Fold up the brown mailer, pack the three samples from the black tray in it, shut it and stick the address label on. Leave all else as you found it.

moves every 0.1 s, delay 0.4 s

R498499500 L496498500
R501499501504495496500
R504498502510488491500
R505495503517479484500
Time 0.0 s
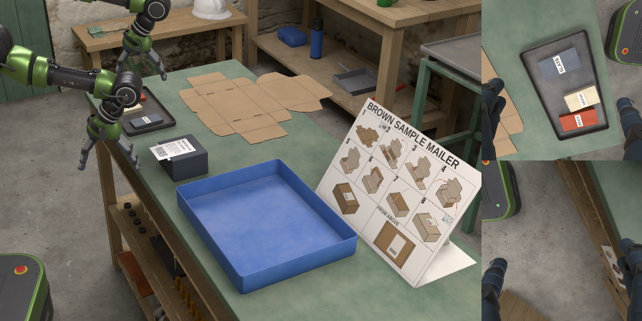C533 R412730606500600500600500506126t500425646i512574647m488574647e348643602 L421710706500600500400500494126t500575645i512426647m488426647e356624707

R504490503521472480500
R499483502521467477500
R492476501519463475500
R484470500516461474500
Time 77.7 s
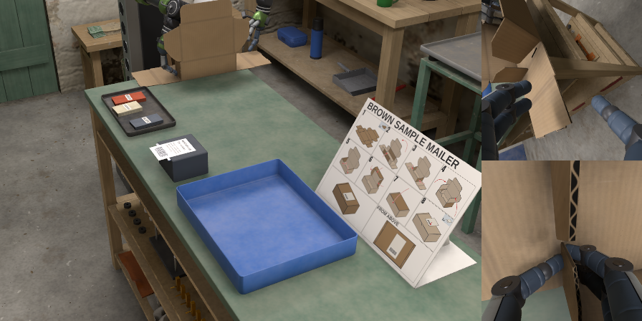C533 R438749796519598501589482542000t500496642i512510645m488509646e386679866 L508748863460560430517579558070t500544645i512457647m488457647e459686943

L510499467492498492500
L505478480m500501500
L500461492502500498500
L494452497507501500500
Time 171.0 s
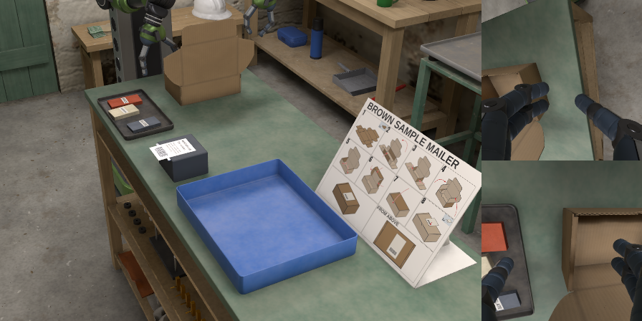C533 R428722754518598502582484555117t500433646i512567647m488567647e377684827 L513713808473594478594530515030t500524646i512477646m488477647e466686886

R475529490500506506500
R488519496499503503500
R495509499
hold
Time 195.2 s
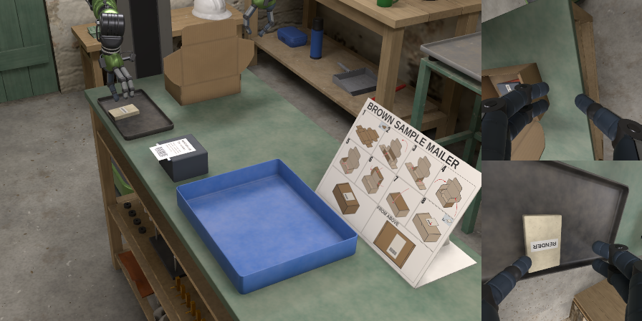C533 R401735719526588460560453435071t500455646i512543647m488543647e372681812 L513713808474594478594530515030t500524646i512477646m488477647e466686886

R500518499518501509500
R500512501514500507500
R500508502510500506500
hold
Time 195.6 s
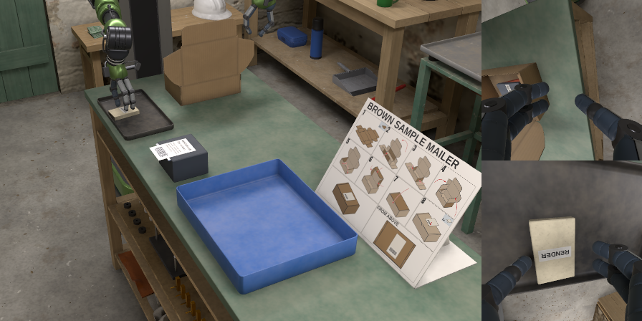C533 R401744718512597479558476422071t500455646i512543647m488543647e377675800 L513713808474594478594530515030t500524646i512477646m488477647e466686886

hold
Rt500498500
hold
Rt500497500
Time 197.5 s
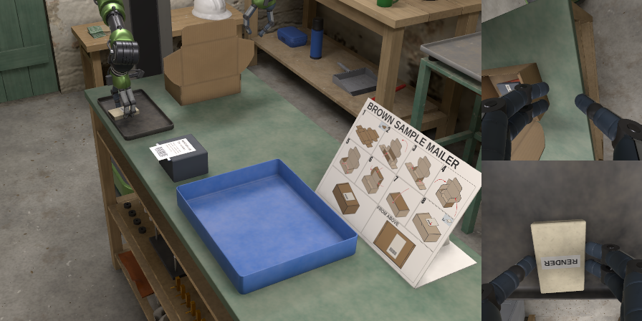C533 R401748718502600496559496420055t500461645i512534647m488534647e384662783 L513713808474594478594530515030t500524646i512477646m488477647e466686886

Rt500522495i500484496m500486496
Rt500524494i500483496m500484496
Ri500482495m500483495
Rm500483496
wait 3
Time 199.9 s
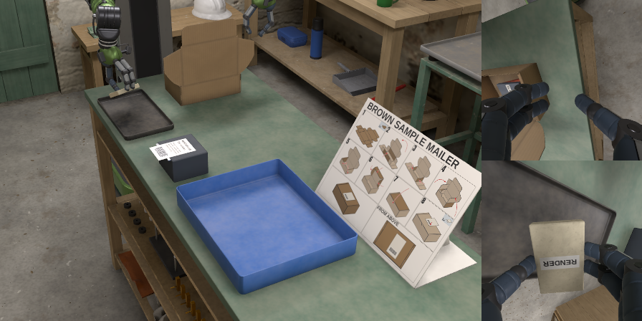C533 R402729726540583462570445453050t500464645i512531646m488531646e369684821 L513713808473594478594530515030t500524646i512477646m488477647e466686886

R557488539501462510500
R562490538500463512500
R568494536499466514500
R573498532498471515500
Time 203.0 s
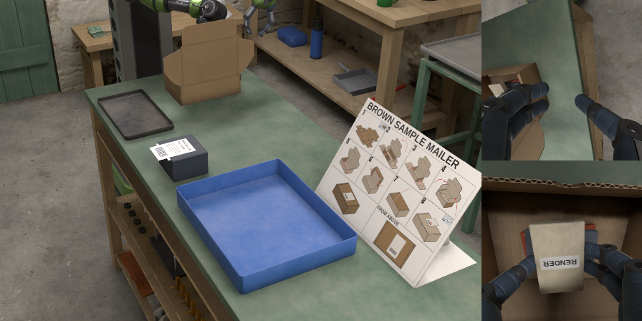C533 R465739764505600503582494557050t500464645i512531646m488531646e403673818 L513713808473594478594530515030t500524646i512477646m488477647e466686886

hold
hold
R499500501500500500500t500511498i500491498m500491498
Rt500500501i500499500m500499500
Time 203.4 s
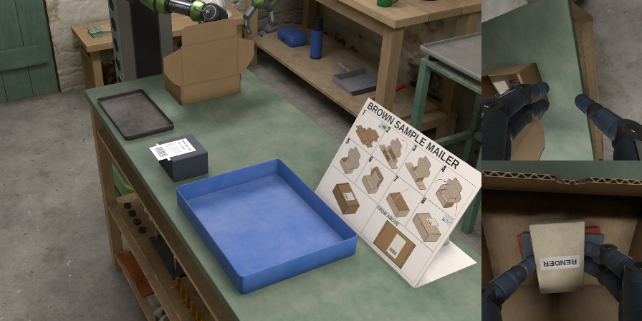C533 R465742764504600503582495558050t500464645i512531646m488531646e404673818 L513713808473594478594530515030t500524646i512477646m488477647e466686886

R499499501t500498500i500501500m500501500
Rt500497500i500503500m500503500
R498500500t500496500i500503500m500504500
Rt500495500i500508500m500508500
Rt500494500i500506500
Rt500494500
Rt500495501
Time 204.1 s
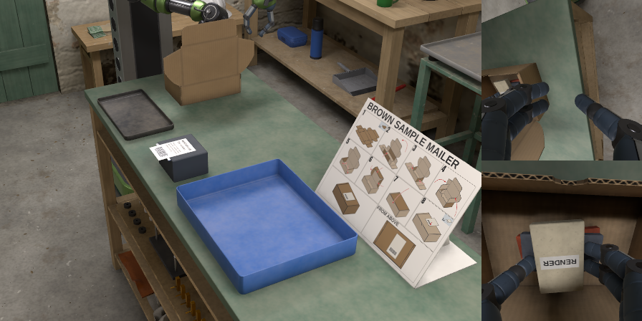C533 R465742764504600503582495558054t500461645i512534647m488533647e404673818 L513713808473594478594530515030t500524646i512477646m488477647e466686886

hold
hold
hold
hold
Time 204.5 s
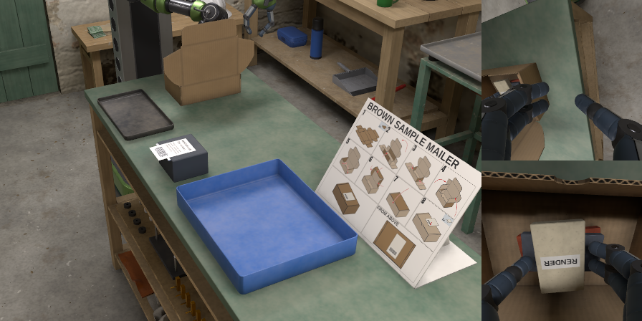C533 R465742764504600503582495558066t500457645i512540647m488540647e404673818 L513713808473594478594530515030t500524646i512477646m488477647e466686886

hold
R498490501500500498500
R497474503500501495500
R496457504500502491500t500502500
R494448507501503487500t500504500
R486452505501500486500
R473464497501494488500
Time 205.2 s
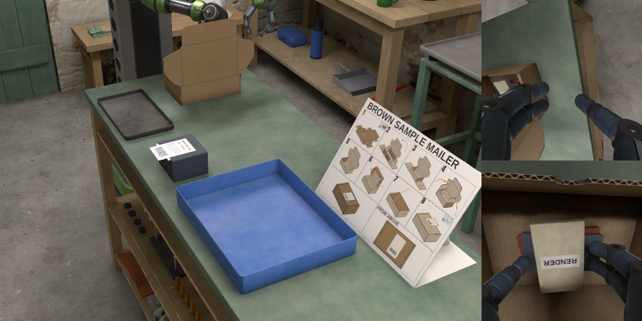C533 R465741764504600503582495558068t500454646i512540647m488540647e404673818 L513713808473594478594530515030t500524646i512477646m488477647e466686886

R462477490500489492500
R455484485500486494500
R457487486499487495500
R464490488499489496500
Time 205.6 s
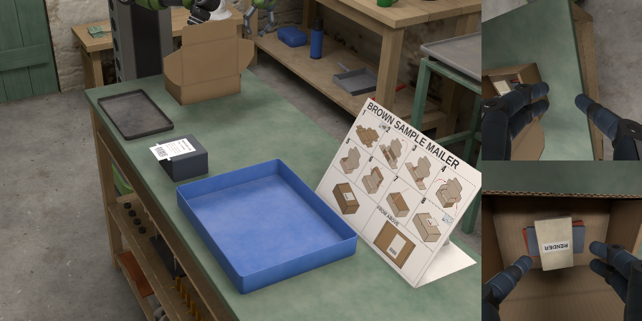C533 R464726766517599503581484556066t500457646i512540647m488540647e396677821 L513713808473594478594530515030t500524646i512477646m488477647e466686886

R475493492499492498500
R486496496
R494498499500498500500
hold
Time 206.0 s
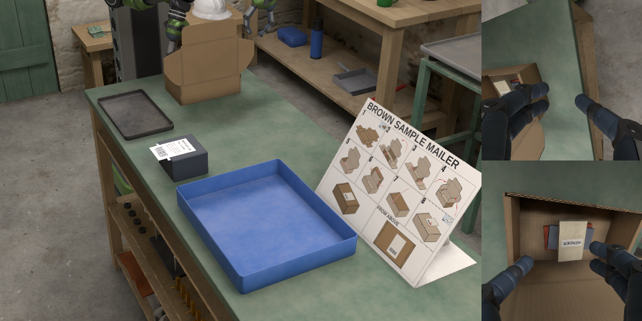C533 R451720762525597506571477566065t500458646i512540647m488540647e385682824 L513713808473594478594530515030t500524646i512477646m488477647e466686886

hold
hold
R483492489501490497500t500504500i500496500m500496500 L500495487498511500500t500502500i500498500m500498500
R466485477503481495500t500512500i500488500m500488500 L502491474497522500500
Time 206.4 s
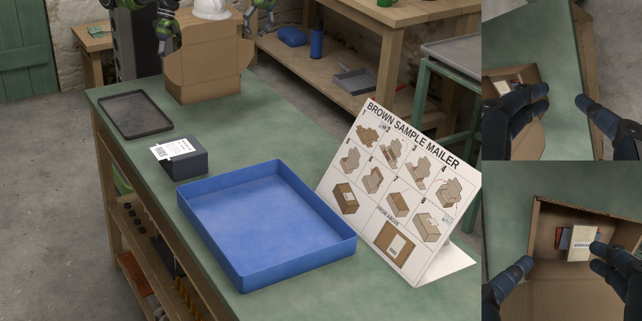C533 R445718760526596507566476571065t500458646i512540647m488540647e381683826 L513713808473594478594530515030t500524646i512477646m488477647e466686886

R453479467504473494500 L503487462496530500500
R449478464504471493500t500512500i500488500m500488500 L503486459495533500500
R450477463504469493500t500504499i500497500m500497500 L503486458495534500500
R454477463503468493500t500511497i500492498m500492498 L503486458494534500500
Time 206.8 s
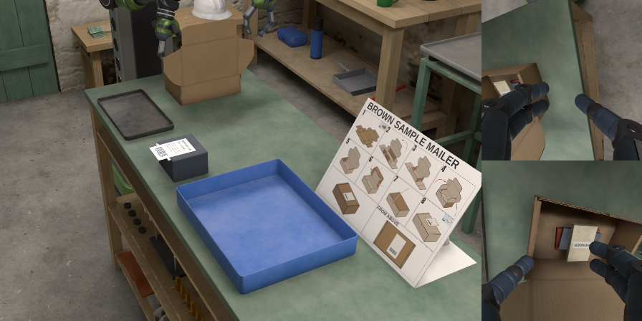C533 R444717759527596509564476573064t500458646i512540647m488540647e381683825 L513712808473594478594530512030t500525646i512477646m488477647e467686885

R470478463500467493500t500503499i500498500m500498500 L504486459494534500500
R488480462497466493500t500510498i500493499m500493499 L504486459494533500500
R509483462494466493500t500498501i500500501m500500501 L504486459494533500500
R522486464493466493500 L503486460495533500500
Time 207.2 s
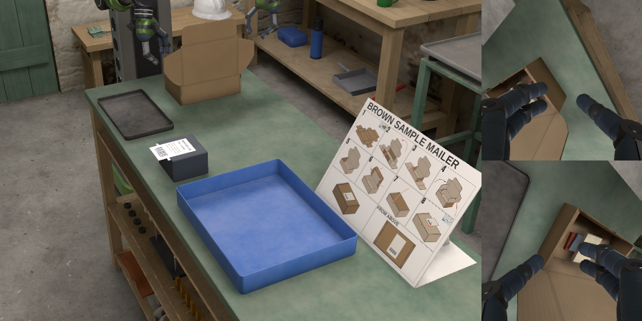C533 R428711748529593523536467587039t500471646i512527647m488528647e377682820 L514708794466593485592530477034t500526646i512475646m488476647e473683875

R526489470493471493500 L503488465495528500500
R522491477494477494500 L502490473496522500500
R514494487i500501500 L501494485497513500500
R506496495498494498500 L499496494
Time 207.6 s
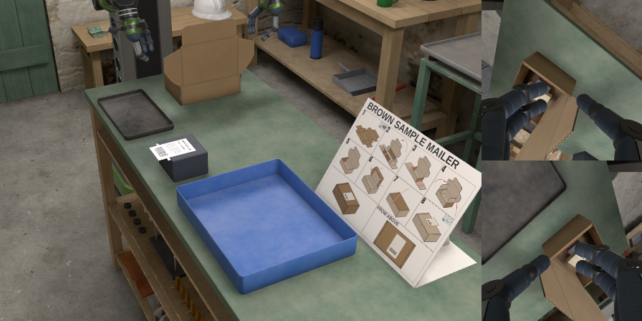C533 R422704735526591533498467594027t500478644i512523646m488523646e377678808 L515704781461592494576528441034t500526646i512475646m488475647e480678863

L499498500499502500500
hold
hold
hold
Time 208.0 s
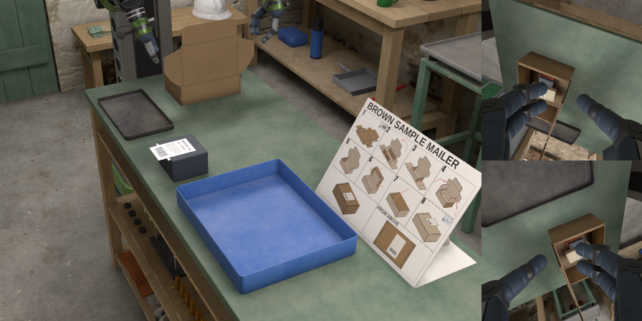C533 R430701726522592534469474591033t500474645i512524647m488524647e381674799 L516701770460592501556525421034t500526646i512475646m488475647e485673854

hold
R514507509499500500500t500503500i500496500m500496500 L486508495t500495500i500504500m500505500
R528515517t500504500i500495500m500495500 L473515489499500500500t500494500i500505500m500506500
R534518520t500504500i500495500m500495500 L466518487
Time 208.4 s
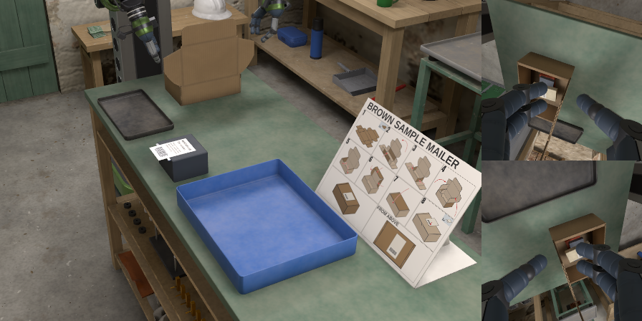C533 R430701726522592533467475591033t500474645i512525647m488524647e381673799 L516701770460592501555525420034t500526646i512475646m488475647e486673854

R529515517499500499500t500504500i500495500m500495500 L470515488t500494500i500505500m500506500
R518509512t500504500i500495500m500495500 L481509493t500494500i500505500m500506500
R508504508t500504500i500495500m500495500 L489504497t500494500i500505500m500506500
R502501505t500504500i500495500m500495500 L495501501t500494500i500505500m500506500
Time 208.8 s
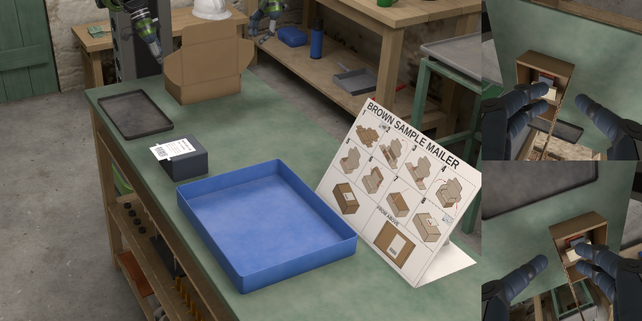C533 R434703727522592533467475591029t500476645i512523647m488522647e382674800 L513703768460592501555525420028t500523646i512477646m488478647e484673854

R499499504t500504500i500495500m500495500 L497499503t500494500i500505500m500506500
R498499504t500504500i500495500m500495500 L498499505t500494500i500505500m500506500
R498499504t500504500i500495500m500495500 L498499505t500494499i500505500m500506499
R498499504500502500500t500504501i500495500m500495500 L498499504500498500500t500500499i500505500m500506499
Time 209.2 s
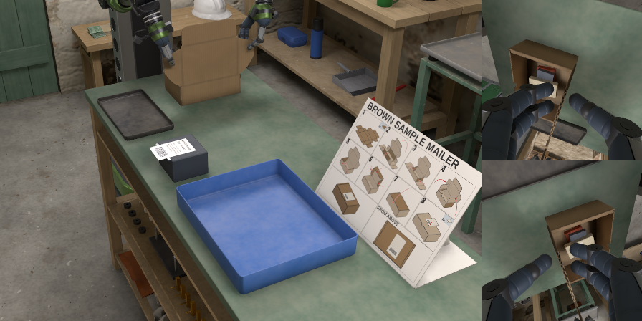C533 R442707732522592532467476591019t500480645i512517647m488517647e384675804 L505707765460592501555524420015t500516646i512483646m488485647e481674854

R498499505500505500500t500504501i500495500m500495500 L497499504500494500500i500505500m500502499
R498499507500513500500t500505500i500494500m500494500 L496499505500486500500i500505500
R498500510500522500500t500503499i500498499m500498499 L494499507500478500500i500505500
R498499512500530500500t500508496i500495497m500493497 L492499509500471500500t500493498i500503498m500506498
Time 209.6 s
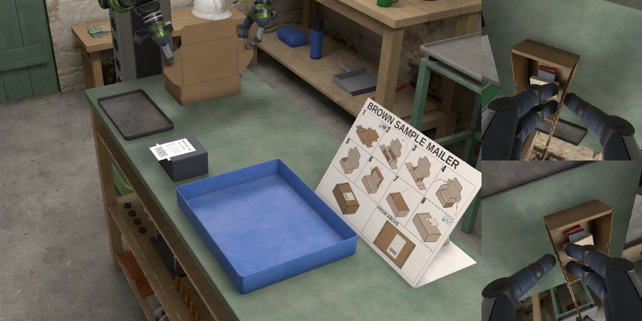C533 R441707733523592532467476591009t500485645i512512647m488511647e383676805 L505707766460592500555524420004t500511646i512488647m488491647e480675855

R499499514500535500500t500514493i500492495m500489494 L490499509500466500500t500487495i500506496m500510496
R501499515501539500500t500515492i500491495m500487493 L488499509500462500500t500482492i500509495m500514494
R503499516501541500500t500515493i500492497m500486494 L486499507501459500500t500484492i500507496m500514494
R505499515500542500500m500487494 L484499505500458500500t500485493i500506497
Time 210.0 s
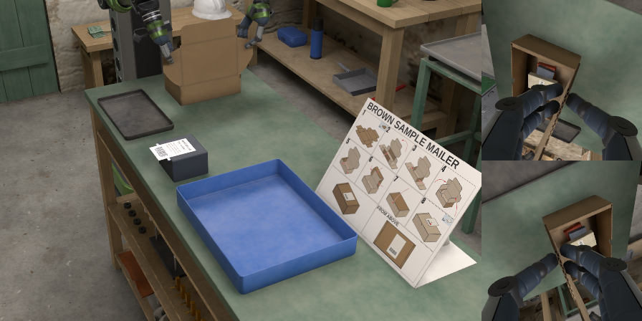C533 R441707734526592529478476595002t500488646i512506647m488508648e382677808 L504707767461592495565524428003t500513646i512494647m488491647e478676857

R507499515500543500500 L483499504500457501500
R508499515499543500500 L483500503499457500500
R509500515498542499500 L483500502498458500500i500507497m500511495
R509501515497539498500 L483501502497461499500
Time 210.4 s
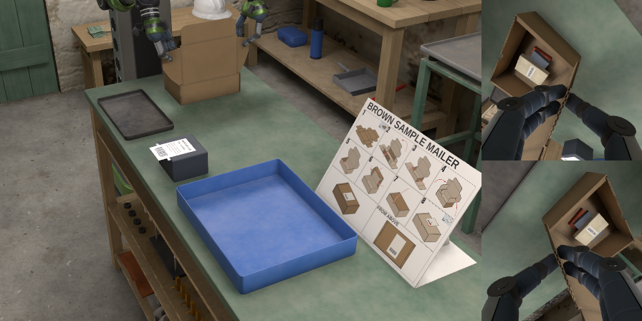C533 R441707738536592517519475595000t500489645i512503644m488507646e380680815 L501707769466592480588524460000t500511645i512497644m488493647e473680863

R508502515496536496500 L483502503495464499500
R506503515494531495500i500491496m500489495 L484503504493469498500
R503505515491525493500 L485505507490475497500
R499509518486517491500 L486509512484483495500
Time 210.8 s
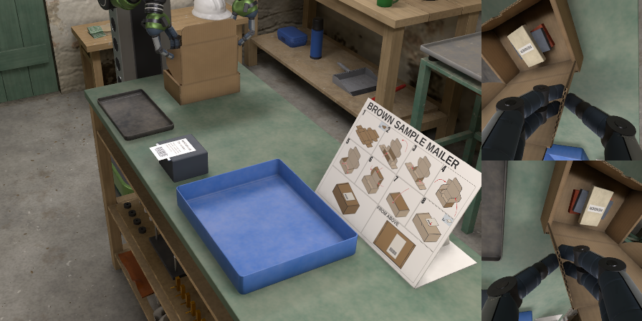C533 R443707743540592497561476575000t500489645i512503645m488506646e381682821 L496707770479592466597524506000t500510645i512496644m488494646e468681866

R494513522481510488500 L486513518479490492500
R491517524477505487500 L486517521476496490500
R490520524475501486500 L487520522475499488500
R491522521475500487500 L488523520474500488500i500509496
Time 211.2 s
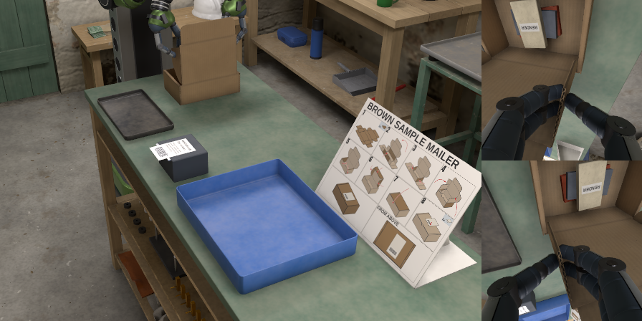C533 R445708747539589476584476549000t500490645i512503645m488506646e380683826 L492708771497589454589524540000t500510645i512496645m488494646e464683870

R491524519475499487500t500513494i500490495 L489525518474500487500
R493526517475499487500 L490527516474501488500
R493528516474499487500 L491528515474501487500
R495529515474499487500 L492530513474501488500
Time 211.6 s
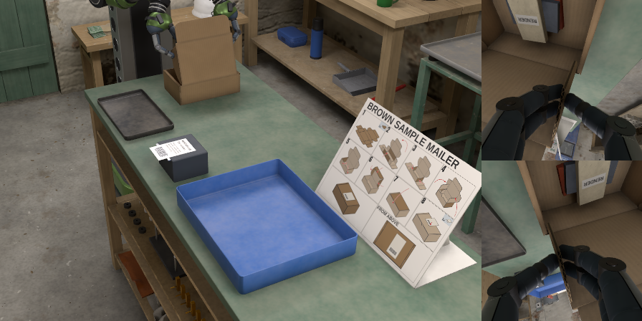C533 R442712753547574453585476547000t500490644i512503645m488506646e366686841 L488712777511574434587525542000t500510644i512496645m488494646e460686890

R495528514476499487500 L492529512476501488500
R498521510483499490500 L494522508483502492500
hold
R501504502496499498500
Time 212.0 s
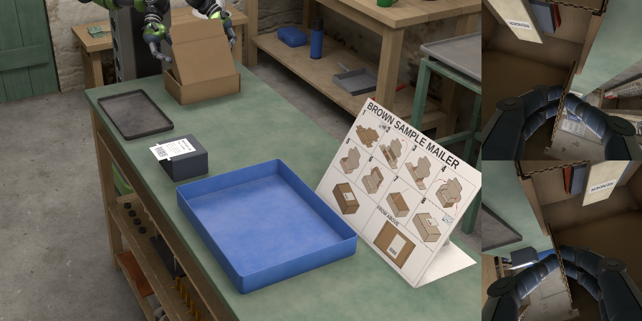C533 R439719758556550434582478553000t500490644i512503645m488506646e350685851 L485719782521550416591522535000t500510644i512496645m488494646e460685909

hold
L499501500500500500500
Ri500489494m500490496
Lt500487494i500510495
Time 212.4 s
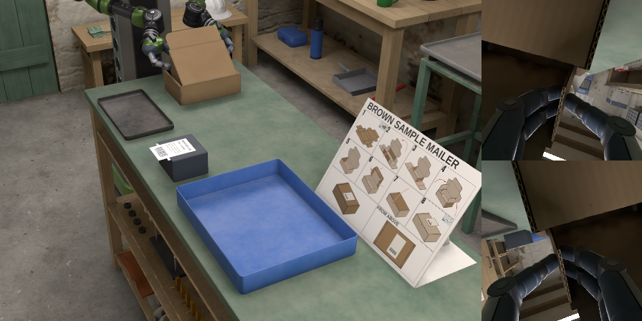C533 R438726761561528426579481558000t500490644i512503645m488506646e345684853 L483725785524528407593519530000t500510644i512496645m488494646e462684914

hold
Rt500507498i500494497m500495498
Rt500501500i500499500m500500499
Rt500498500i500501500m500502500
Rt500497500i500503500m500503500
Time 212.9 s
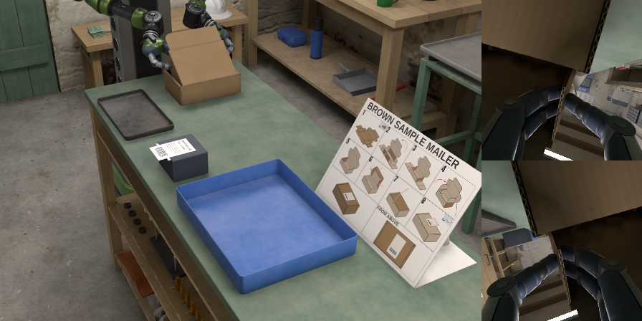C533 R438726762562527426579481559000t500489645i512504645m488506646e345684853 L483726785524527407594519530000t500510644i512496645m488494646e462684914

Rt500497500i500504500m500504500
Rt500492500i500511500m500510500
Rt500486500i500516501m500514500
Rt500486499
Rt500493500i500510501
Rt500501500m500504500
hold
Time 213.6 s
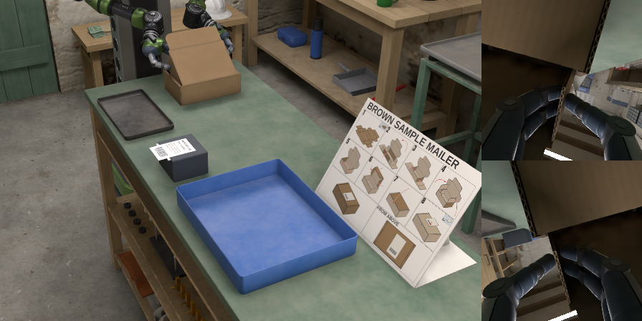C533 R438726762562527426579481559008t500484645i512508645m488510646e345684853 L483726785524527407594519530000t500510644i512496645m488494646e462684914

Li500511494
R497499503
R494497507
R489495513
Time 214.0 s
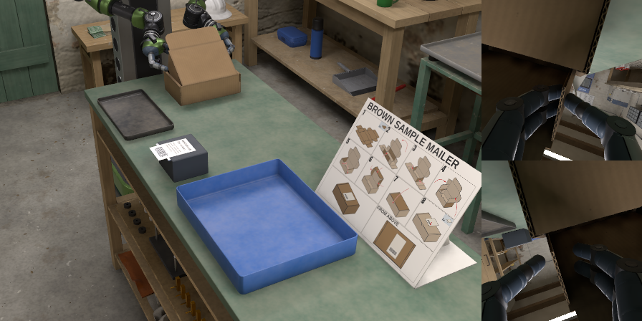C533 R439726762562527426579481559032t500473645i512522646m488522646e345684853 L483726785524527407594519530000t500510644i512496645m488494646e462684914

R486493517
R476494517506500495500
R463496511517501488500
R454497508527502481500
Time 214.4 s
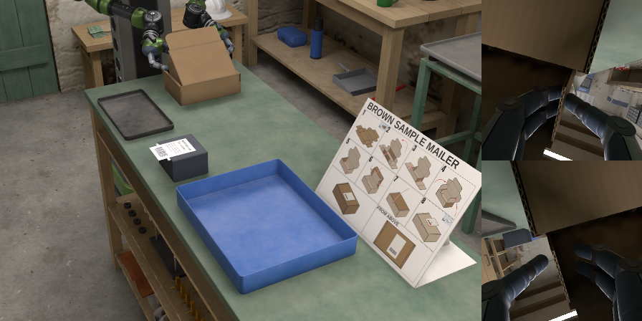C533 R438726762562527426579481559030t500475645i512523646m488523646e344684853 L483726785524527407594519530000t500510644i512496645m488494646e462684915

R454494507533502477500
R465487513534502475500
R482479520534502474500
R497473527534502473500
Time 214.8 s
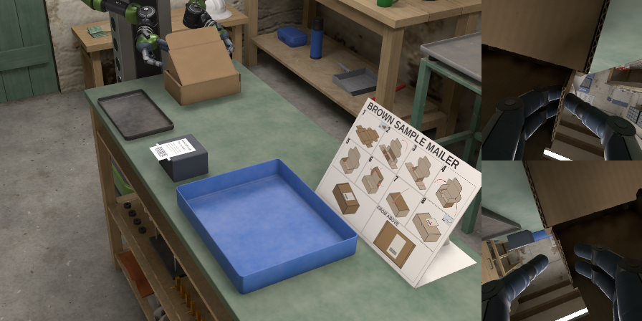C533 R431724767563529428578474557030t500476645i512523646m488523646e336682858 L483726785524527407594519530000t500510644i512496645m488494646e462684915

R506470531535502474500
R513470532535501474500
R521471531535501474500
R533473527534501474500
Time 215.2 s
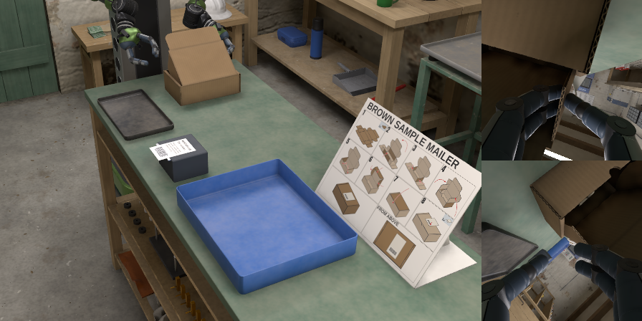C533 R418722771570538439567436537030t500476645i512523646m488523646e334676875 L483726785524527407594519530000t500510644i512496645m488494646e462684914

R547476520533501476500
R558479515532500477500
R563481512531500478500
R566485510529500480500
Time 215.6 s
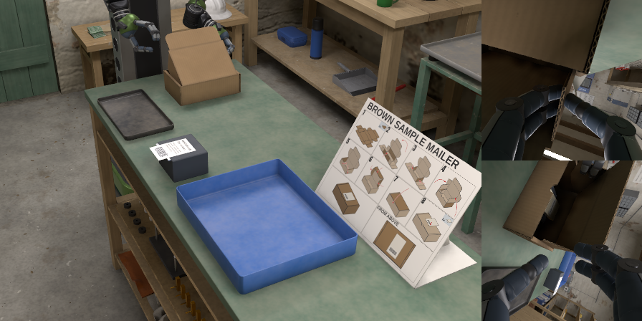C533 R421712781579537452545411504030t500476645i512523646m488523646e338675881 L483726785524527407594519530000t500510644i512496645m488494646e462684914

R567492507525500483500
R562500503519500488500
R551508499 Lt500488495i500512493m500510496
R533516500495498497500
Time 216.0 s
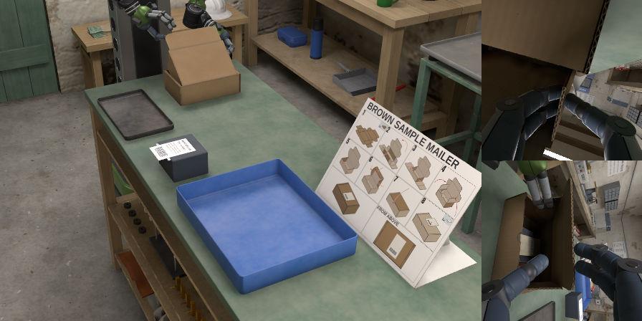C533 R438704787588530463519407470030t500476645i512523646m488523646e342680872 L483726785524527407594519530000t500510644i512496645m488494646e462684914

R515525505475494497500
R502529510461492498500
R496529510457493499500
R496524507463495501500
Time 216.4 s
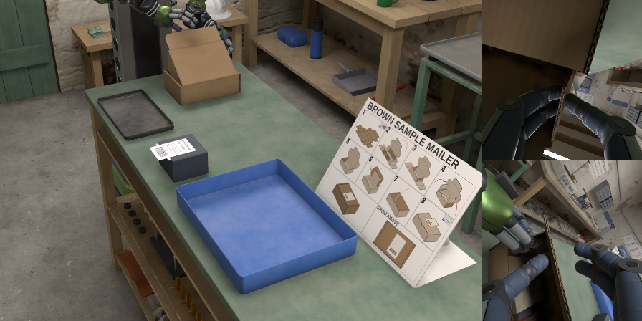C533 R458702789592523468504414449030t500476645i512523646m488523646e348684858 L483726785524527407594519530000t500510644i512496644m488494646e462684914

R498519504472498501500i500499500 L499500499
R499513503482499502500
Ri500495499
R500504502496500501500i500493499
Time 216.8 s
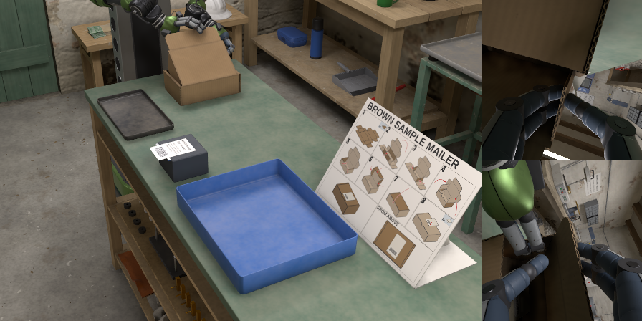C533 R462710790595510469504402481030t500476645i512524647m488523646e344683859 L483726785524527407594519530000t500510645i512496644m488494646e462684914

Ri500491499
Ri500490498
Ri500489498
Rt500501500i500493498 Lt500488495i500510494m500509496
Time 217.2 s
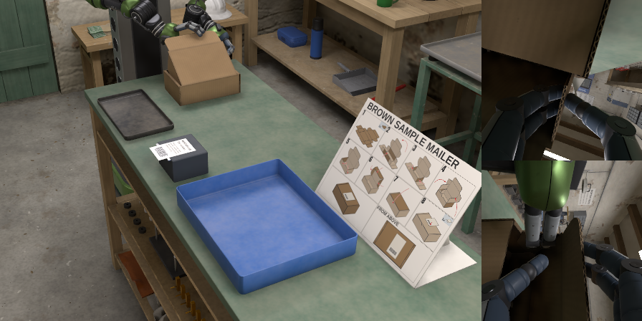C533 R462714791595503470505400506033t500476645i512529647m488523646e340682859 L483727785524528407594519530000t500510645i512496644m488494646e462685914

R500495500511501500500t500504500i500497499m500496500 Lt500495498i500505498m500504499
R501485498525503499500i500498499 Lt500501500i500499500m500499500
R501480497532504499500t500504500 Lt500502500i500498500m500498500
R501481498529503500500t500504500i500498499m500501500 Lt500503500i500497500m500497500
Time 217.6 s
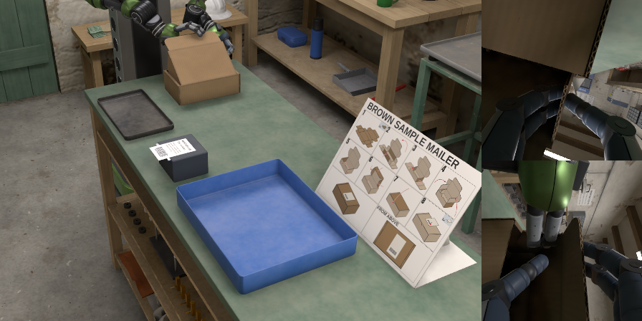C533 R462714791595502469504400508032t500476645i512528647m488523646e340682859 L483726785524527407594519530000t500510645i512496644m488494646e462685914

R500487499519502500500t500504500i500499500 L499499505t500503500i500495500m500496500
Rt500504500 L497498511t500510500i500488501m500488500
Rt500504500 L495495518t500518500i500479502m500480500
Rt500504500 L495493524i500479502m500481500
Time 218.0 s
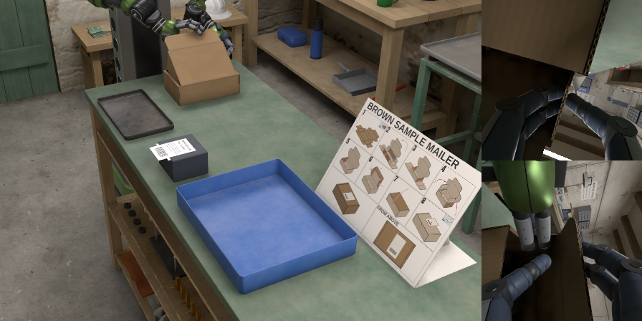C533 R462711790594508468504401487027t500479645i512527647m488521646e342683859 L483726785524527407594519530001t500513645i512496644m488493647e462685914

Rt500504500 L508495527500504498500t500510500
Rt500504500 L527500530501510497500
R500500501t500504500 L539505525503514497500
Rt500504500 L538505515506514501500i500498500
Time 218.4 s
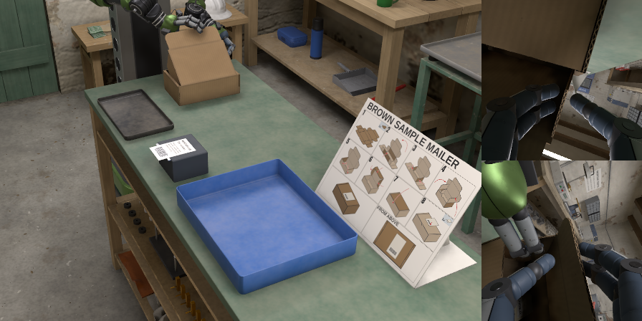C533 R462708790594513468503405470023t500484645i512526647m488523647e345683858 L482725787524528407594519530020t500522645i512485645m488483647e463684917

Rt500504500 L532504503508513504500
Rt500504500 L529501495509512506500
R499502501499500500500t500504500 L528500489510511507500
R498507504497499500500t500503499i500496499m500496499 L527499482512511508500
